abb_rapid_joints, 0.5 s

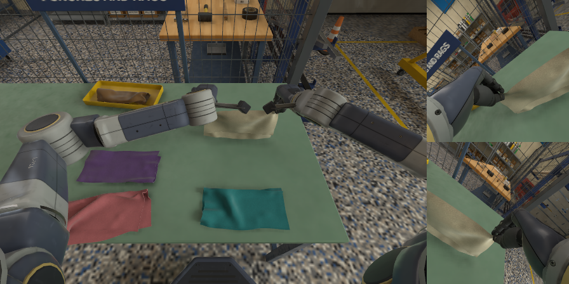R joints 57 79 -91 104 34 -55 58, 590 -215 1015, 32 0 -95, 95 5 32, 0, tips 13 41 124, 22 51 126, 4 48 125, -12 47 122, -28 49 109. L joints 18 76 -86 93 23 -78 74, 590 8 1015, 32 0 -95, -95 5 -32, 0, tips 15 -37 126, 22 -51 126, 3 -51 126, -13 -47 122, -28 -49 109. Torso joints 599. Base. Head 0 52. Camera 109 -1 1453, 61 0 -79, 0 -100 0
T_ROB_R: MoveAbsJ [57.0,79.4,-91.1,104.1,34.4,-55.2,57.9], vmax, fine, tool0;
T_ROB_R: g_MoveTo 0.0;
T_ROB_R: Set_thumb [13.0,41.2,124.2];
T_ROB_R: Set_index [21.6,50.5,125.7];
T_ROB_R: Set_middle [3.8,48.4,124.8];
T_ROB_R: Set_ring [-12.2,47.0,121.5];
T_ROB_R: Set_little [-27.9,49.3,109.4];
T_ROB_L: MoveAbsJ [18.5,76.4,-85.9,93.3,23.3,-77.9,74.2], vmax, fine, tool0;
T_ROB_L: g_MoveTo 0.0;
T_ROB_L: Set_thumb [15.3,-37.2,125.8];
T_ROB_L: Set_index [21.7,-51.1,125.9];
T_ROB_L: Set_middle [3.5,-50.8,126.3];
T_ROB_L: Set_ring [-12.8,-46.6,121.6];
T_ROB_L: Set_little [-27.8,-49.0,109.4];
Set_torso [599.4];
Set_base [0.0,0.0,0.0];
Set_head [-0.1,52.1];

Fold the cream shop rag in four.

T_ROB_R: MoveAbsJ [58.5,76.9,-92.6,105.6,30.3,-54.7,59.0], vmax, fine, tool0;
T_ROB_R: Set_thumb [16.1,51.8,121.1];
T_ROB_R: Set_index [20.3,42.4,122.6];
T_ROB_R: Set_middle [4.1,47.2,123.9];
T_ROB_R: Set_ring [-12.2,47.6,121.5];
T_ROB_R: Set_little [-27.8,49.2,109.4];
T_ROB_L: MoveAbsJ [19.1,74.8,-87.9,94.9,20.2,-78.0,76.4], vmax, fine, tool0;
T_ROB_L: Set_thumb [16.2,-53.1,120.9];
T_ROB_L: Set_index [20.3,-42.5,123.3];
T_ROB_L: Set_middle [4.0,-47.1,124.5];
T_ROB_L: Set_ring [-12.8,-46.5,121.6];
T_ROB_L: Set_little [-27.7,-49.7,109.3];
Set_base [-0.1,0.0,0.0];
